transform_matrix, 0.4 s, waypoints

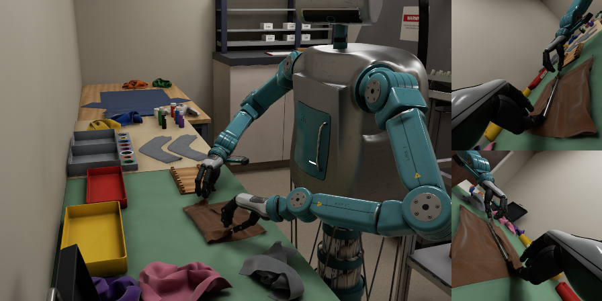R 418 -128 39, 36 42 -83, 54 63 55, 12, tips 15 34 124, 21 60 125, 4 60 125. L 396 101 40, 40 -38 -83, -60 58 -55, 10, tips 15 -34 124, 21 -59 125, 4 -59 125. Base. Camera 712 1114 589, -27 -91 -31, -96 28 0
right matrix: -0.761 0.540 0.361 0.418 0.649 0.633 0.421 -0.128 -0.001 0.555 -0.832 0.039; gripper: 0.012; thumb: 0.015 0.034 0.124; index: 0.021 0.060 0.125; middle: 0.004 0.060 0.125
left matrix: -0.697 -0.597 0.397 0.396 -0.717 0.582 -0.383 0.101 -0.002 -0.552 -0.834 0.040; gripper: 0.010; thumb: 0.015 -0.034 0.124; index: 0.021 -0.059 0.125; middle: 0.004 -0.059 0.125
base: 0.000 0.000 0.000

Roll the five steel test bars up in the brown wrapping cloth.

right matrix: -0.797 0.530 0.291 0.403 0.605 0.700 0.380 -0.136 -0.003 0.479 -0.878 0.053; gripper: 0.023; thumb: 0.015 0.027 0.124; index: 0.021 0.066 0.125; middle: 0.004 0.067 0.125
left matrix: -0.736 -0.596 0.320 0.381 -0.677 0.650 -0.346 0.108 -0.002 -0.471 -0.882 0.053; gripper: 0.022; thumb: 0.015 -0.027 0.124; index: 0.021 -0.066 0.125; middle: 0.004 -0.067 0.125
